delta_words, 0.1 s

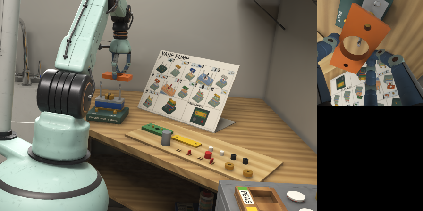R -143 367 1556, 1 100 0, 22 0 98, 33, tips 0 -63 146, 2 5 146, -4 5 147. Base. Camera 558, 2 31 95, 100 -7 0

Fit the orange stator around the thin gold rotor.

R left 26 down 7 away 11 ccw 3 tipleft 1 open 11t500538495i469478468m533479466 B500500500
